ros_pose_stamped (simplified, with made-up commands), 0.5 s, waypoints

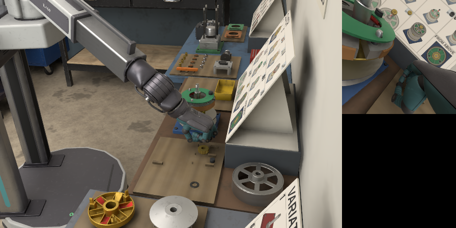R 644 -465 16, 5 0 -100, 100 -7 5, 0, tips 18 35 103, 19 61 104, 6 32 77, -8 29 70, -17 30 61. Base. Camera 573 -1400 660, -2 87 -50, 100 0 -4
pose: {position: {x: 0.6436, y: -0.4654, z: 0.0164}, orientation: {x: 0.731, y: 0.682, z: 0.016, w: 0.016}}
gripper: {position: 0.0000}
thumb: {thumb_x: 0.0177, thumb_y: 0.0353, thumb_z: 0.1033}
index: {index_x: 0.0186, index_y: 0.0607, index_z: 0.1037}
middle: {middle_x: 0.0065, middle_y: 0.0325, middle_z: 0.0774}
ring: {ring_x: -0.0080, ring_y: 0.0289, ring_z: 0.0705}
little: {little_x: -0.0165, little_y: 0.0298, little_z: 0.0614}
base: {forward: 0.0000, left: 0.0000, turn_left: 0.000}

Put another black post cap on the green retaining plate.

pose: {position: {x: 0.6302, y: -0.4139, z: 0.1049}, orientation: {x: 0.744, y: 0.668, z: 0.017, w: 0.018}}
thumb: {thumb_x: 0.0179, thumb_y: 0.0398, thumb_z: 0.1012}
index: {index_x: 0.0196, index_y: 0.0552, index_z: 0.1013}
middle: {middle_x: 0.0072, middle_y: 0.0318, middle_z: 0.0720}
ring: {ring_x: -0.0080, ring_y: 0.0281, ring_z: 0.0654}
little: {little_x: -0.0163, little_y: 0.0309, little_z: 0.0579}
